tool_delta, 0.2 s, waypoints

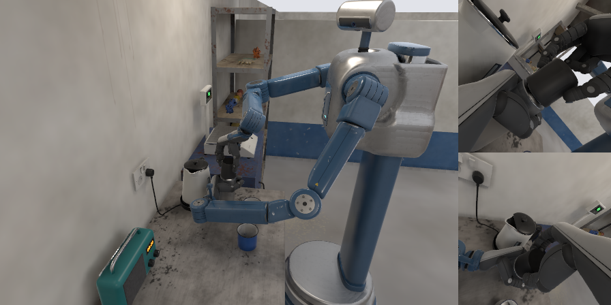R -1 624 1148, 0 100 -1, -64 0 77, 61, tips 21 24 177, 34 105 178, 9 107 178, -14 58 85, -30 58 77. L 54 724 1182, 91 2 42, 41 5 -91, 0, tips 21 -47 170, 28 -73 173, 6 -64 170, -16 -68 169, -35 -120 155. Camera 869, 0 44 90, 100 0 0

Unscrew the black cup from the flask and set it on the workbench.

R500500500499499493486t501523496i499488498m500487497r499501496l500501497 L498501501501501500499t507470490i500520492m500501499r500499501l496501501
